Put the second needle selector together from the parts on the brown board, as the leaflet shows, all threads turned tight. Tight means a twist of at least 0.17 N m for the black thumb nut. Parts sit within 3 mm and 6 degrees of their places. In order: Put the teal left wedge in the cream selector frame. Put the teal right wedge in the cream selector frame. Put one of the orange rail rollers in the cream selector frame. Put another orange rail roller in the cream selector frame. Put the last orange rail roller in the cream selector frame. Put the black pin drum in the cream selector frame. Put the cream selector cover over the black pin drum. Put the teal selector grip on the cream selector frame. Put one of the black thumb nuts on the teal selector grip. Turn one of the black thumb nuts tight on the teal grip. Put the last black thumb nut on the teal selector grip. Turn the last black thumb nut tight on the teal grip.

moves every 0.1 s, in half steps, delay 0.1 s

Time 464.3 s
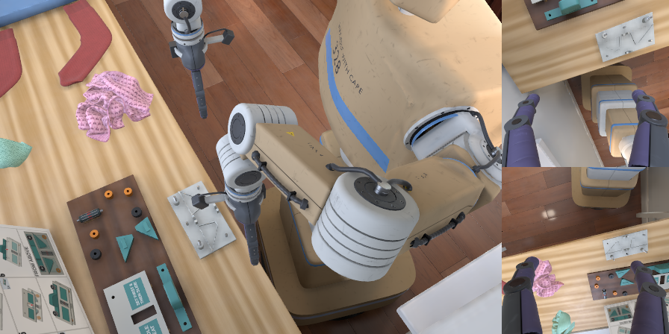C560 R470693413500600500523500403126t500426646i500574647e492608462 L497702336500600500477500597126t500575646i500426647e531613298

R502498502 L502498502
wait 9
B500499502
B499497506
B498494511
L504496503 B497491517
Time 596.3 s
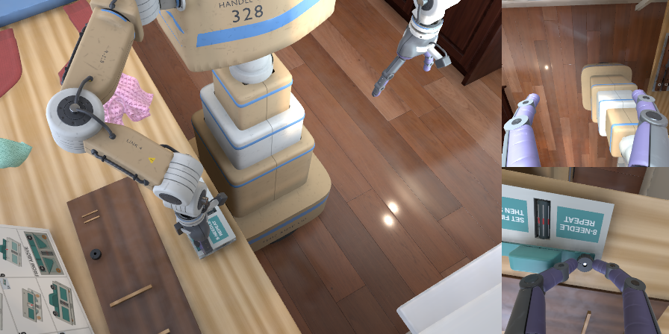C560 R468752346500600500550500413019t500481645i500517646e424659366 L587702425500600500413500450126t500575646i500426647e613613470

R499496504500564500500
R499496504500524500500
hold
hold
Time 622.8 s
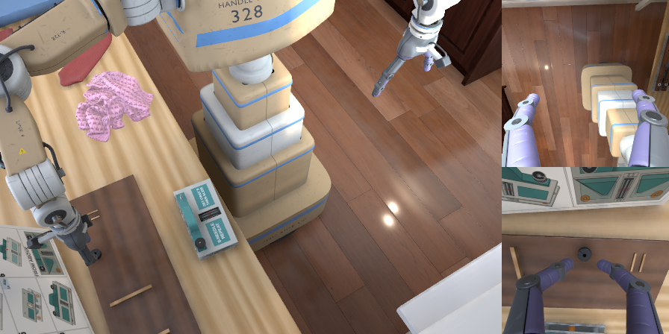C560 R406750341500600500455500589033t500475646i500524646e390652385 L586702425500600500413500450126t500575646i500426647e613613470

R502522502
R500522502
R500520502
R502514502
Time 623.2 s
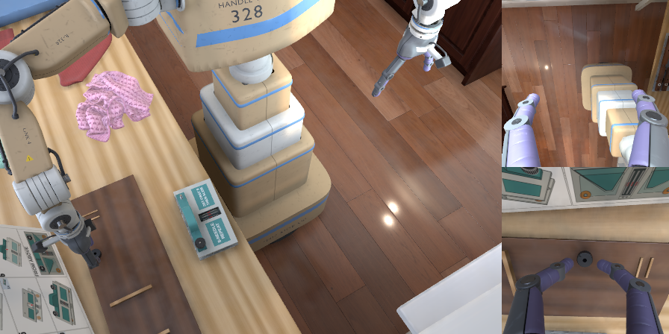C560 R406756341500600501455499589033t500475646i500524646e392654383 L586702425500600500413500450126t500575646i500426647e613613470

R502508502
R500502502
hold
hold
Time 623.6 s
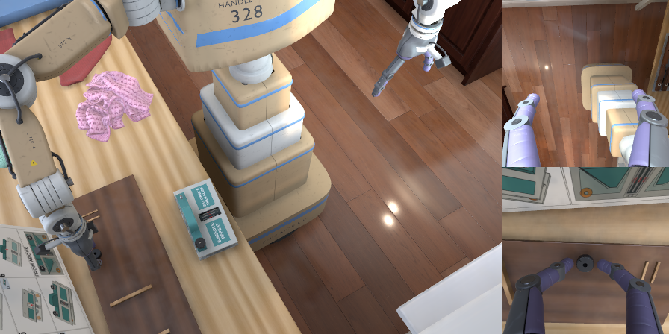C560 R406758341500600500455500589033t500475646i500524646e393654382 L586702425500600500413500450126t500575646i500426647e613613470

Rt500506500i500496500
hold
Rt500506500i500496500
Rt500506500i500496500
Rt500506500i500496500
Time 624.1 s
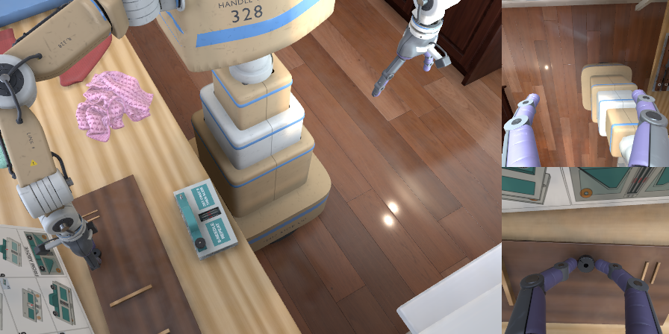C560 R406758341500600500455500589024t500481646i500521646e393654383 L586702425500600500413500450126t500575646i500426647e613613470

Rt500502499i500497499
R501498504t500505497i500490497
Rt500509495i500484494
R502494502t500511496i500484494
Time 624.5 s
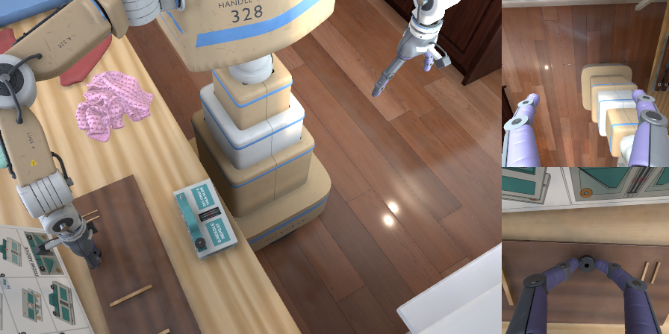C560 R406758341500600500455500589020t500483646i500520646e393654383 L586702425500600500413500450126t500575646i500426647e613613470

R500488502i500484494
R500478502500496500500
R503462505500480500500
R507448507500460500500
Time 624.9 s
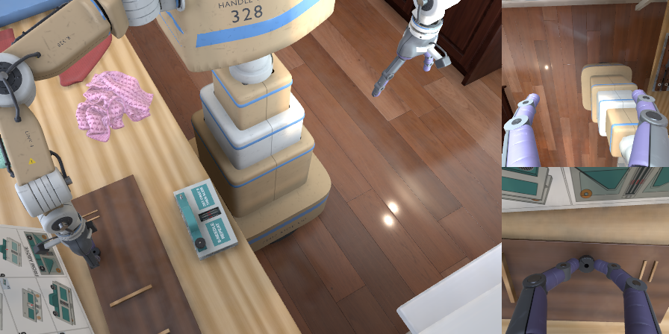C560 R406755341500600500452500588019t500484646i500519646e391653384 L586702425500600500413500450126t500575646i500426647e613613470

R518442517500442500500
R531440526500432500500
R543452536500428500500
R554466544502426500500
